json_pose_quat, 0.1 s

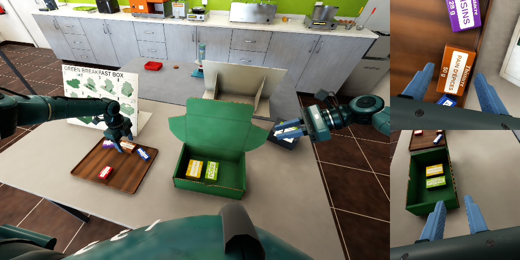R 535 -183 217, 4 80 -60, 100 -1 5, 30. L 507 427 37, 0 1 -100, 99 -14 0, 64. Base. Head 12 45. Camera 109 17 602, 69 15 -71, 21 -98 0
{"right": {"position": [0.535, -0.183, 0.217], "rotation": [0.298, -0.628, -0.637, -0.332], "gripper": 0.030}, "left": {"position": [0.507, 0.427, 0.037], "rotation": [0.002, -0.756, -0.655, -0.004], "gripper": 0.064}, "base": [0.000, 0.000, 0.000], "head": [0.211, 0.786]}

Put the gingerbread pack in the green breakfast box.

{"left": {"position": [0.507, 0.427, 0.026], "rotation": [0.001, -0.756, -0.654, -0.005]}, "head": [0.208, 0.784]}
